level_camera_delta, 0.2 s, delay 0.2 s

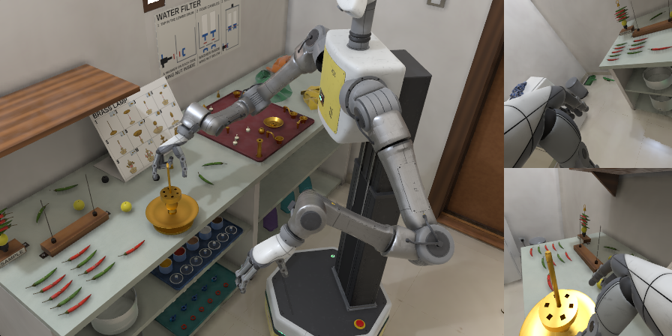R -266 1020 1317, 8 86 -50, -99 2 -11, 58, tips 10 0 134, 16 102 135, 7 47 80, -11 44 71. L 52 966 819, 0 100 0, 95 0 32, 104, tips 9 10 133, 25 -112 135, 7 -113 135, -11 -113 131. Base. Camera 1189, 1 60 80, 100 -2 0

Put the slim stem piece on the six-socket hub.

R508500509499496499496t501504500i500496500m500500500r500500500 L500500500 B500500500
